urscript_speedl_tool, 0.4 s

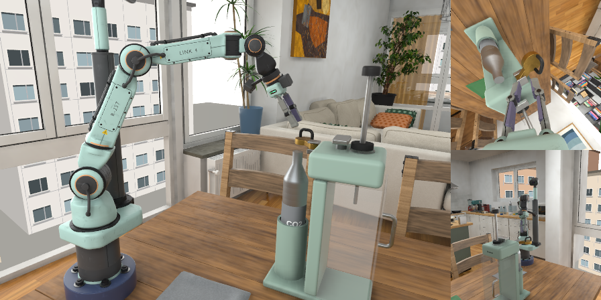R 173 129 792, 53 85 4, 46 -33 82, 18. Camera 551, 0 26 97, 100 -1 0

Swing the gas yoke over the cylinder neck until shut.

speedl(in_tool([0.012, 0.065, 0.028, 0.02, 0.08, 0.53]), a=5)
rq_move(204)
